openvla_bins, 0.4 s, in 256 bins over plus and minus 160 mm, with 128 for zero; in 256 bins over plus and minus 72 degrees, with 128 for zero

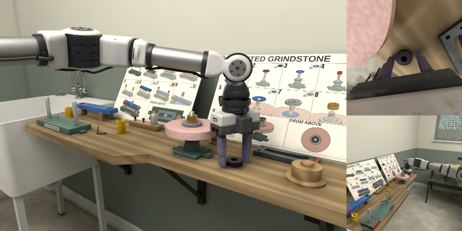R 152 107 645, 3 97 23, 93 -11 36, 58. Base. Camera 277, -2 -97 -23

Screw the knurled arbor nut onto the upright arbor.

128 129 128 128 128 128 77 128 128 128
